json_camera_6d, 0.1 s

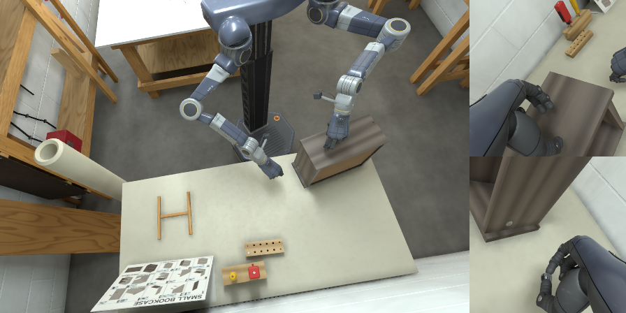R 201 83 1240, 18 41 90, 79 48 -37, 3, tips 18 34 106, 18 58 108, 7 45 63, -10 42 56, -22 41 51. L 391 -72 1023, 8 40 91, 20 -91 38, 44, tips 15 -17 124, 24 -76 125, 7 -77 125, -10 -40 66, -22 -39 60. Base. Camera 2031, -8 -40 -91
{"right": {"position": [0.201, 0.083, 1.240], "rotation": [0.583, -0.776, 0.239, 0.793, 0.480, -0.374], "gripper": 0.003, "thumb": [0.018, 0.034, 0.106], "index": [0.018, 0.058, 0.108], "middle": [0.007, 0.045, 0.063], "ring": [-0.010, 0.042, 0.056], "little": [-0.022, 0.041, 0.051]}, "left": {"position": [0.391, -0.072, 1.023], "rotation": [-0.977, -0.151, 0.150, 0.198, -0.905, 0.376], "gripper": 0.044, "thumb": [0.015, -0.017, 0.124], "index": [0.024, -0.076, 0.125], "middle": [0.007, -0.077, 0.125], "ring": [-0.010, -0.040, 0.066], "little": [-0.022, -0.039, 0.060]}, "base": [0.000, 0.000, 0.000]}

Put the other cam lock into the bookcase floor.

{"right": {"position": [0.216, 0.072, 1.228], "rotation": [0.627, -0.775, 0.083, 0.728, 0.545, -0.415], "gripper": 0.000, "thumb": [0.018, 0.039, 0.103], "index": [0.020, 0.050, 0.104], "middle": [0.007, 0.045, 0.063], "ring": [-0.010, 0.041, 0.057], "little": [-0.021, 0.041, 0.051]}, "left": {"position": [0.391, -0.072, 1.024], "rotation": [-0.977, -0.151, 0.150, 0.198, -0.905, 0.376], "gripper": 0.044, "thumb": [0.015, -0.018, 0.124], "index": [0.024, -0.076, 0.125], "middle": [0.007, -0.077, 0.125], "ring": [-0.010, -0.040, 0.066], "little": [-0.021, -0.039, 0.060]}, "base": [0.000, 0.000, 0.000]}
